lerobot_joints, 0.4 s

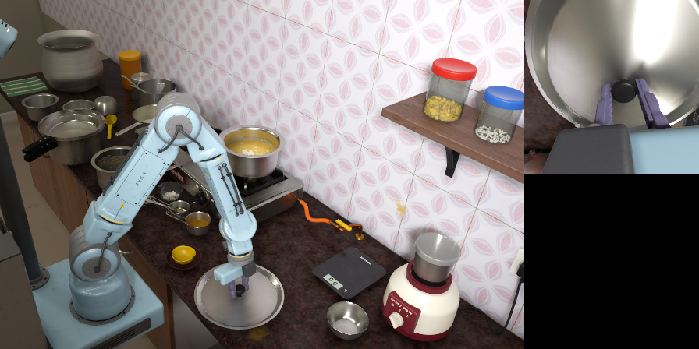R joints 19 28 -12 135 -22 16 73, 370 -211 71, 0 -19 -98, -100 0 0, 31. Torso joints 520. Base. Camera -242 -935 1061, 56 62 -55, 77 -64 6
{"j1.pos": 19.3, "j2.pos": 27.6, "j3.pos": -12.0, "j4.pos": 134.7, "j5.pos": -21.6, "j6.pos": 15.7, "j7.pos": 73.1, "grip.pos": 43, "t1.pos": 519.6, "forward.pos": 0.0, "left.pos": 0.0, "turn_left.pos": 0.0}

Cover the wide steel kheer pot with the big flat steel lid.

{"j1.pos": 19.9, "j2.pos": 25.3, "j3.pos": -11.2, "j4.pos": 134.2, "j5.pos": -22.1, "j6.pos": 18.9, "j7.pos": 71.8, "grip.pos": 0, "t1.pos": 519.2, "forward.pos": 0.0, "left.pos": 0.1, "turn_left.pos": 0.0}
